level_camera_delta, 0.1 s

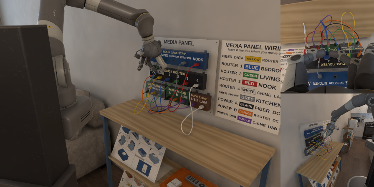R 84 271 1129, 26 95 20, -58 -2 82, 8, tips 0 -17 158, 30 124 158, 0 14 160, -30 126 155. Base. Camera 582, -1 33 95, 100 3 0

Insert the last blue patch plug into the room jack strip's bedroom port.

R518487539502486498492t500508495i500503497m500488493r500500500 B500500500
